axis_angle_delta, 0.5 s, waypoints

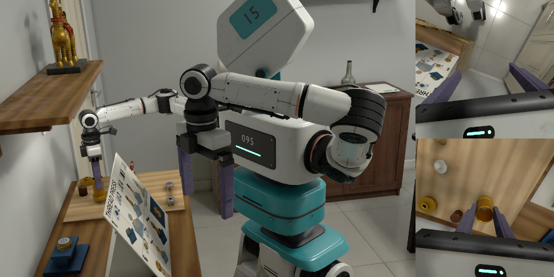R 348 -638 88, 0 0 -100, 29 96 0, 42. L 411 159 359, 0 0 -100, 0 100 0, 128. Base. Camera 892 841 810, -55 -76 -35, -80 60 -6

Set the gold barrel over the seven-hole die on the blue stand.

right position: 8.1 8.4 3.6; rotation: 0.00 0.01 1.00 34.6; gripper: 3.2
left position: 0.0 0.0 0.0
base: 0.0 0.0 0.0
